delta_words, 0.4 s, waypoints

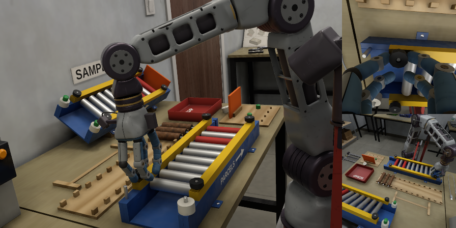R -94 346 689, 8 100 -4, 38 0 93, 24, tips 18 -20 147, 18 20 147, -18 15 146, -18 -15 146. Camera 434, -3 30 95, 99 10 0

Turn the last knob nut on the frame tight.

R left 6 near 8 cw 35 close 15t500506498i499492498m500499500r500502499
